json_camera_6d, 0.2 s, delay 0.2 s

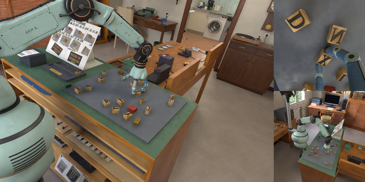R -5 -3 1019, -14 84 52, 66 47 -58, 93, tips 0 -111 126, 23 12 147, -23 12 147. Base. Camera 1412, 14 -85 -51
{"arm": {"position": [-0.005, -0.003, 1.019], "rotation": [0.734, -0.260, 0.628, 0.664, 0.468, -0.582], "gripper": 0.093, "thumb": [0.000, -0.111, 0.126], "index": [0.023, 0.012, 0.147], "middle": [-0.023, 0.012, 0.147]}, "base": [0.000, 0.000, 0.000]}

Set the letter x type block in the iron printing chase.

{"arm": {"position": [-0.005, -0.020, 1.010], "rotation": [0.734, -0.260, 0.628, 0.664, 0.468, -0.582], "gripper": 0.078, "thumb": [0.000, -0.111, 0.126], "index": [0.015, 0.012, 0.145], "middle": [-0.015, 0.013, 0.145]}, "base": [0.000, 0.000, 0.000]}
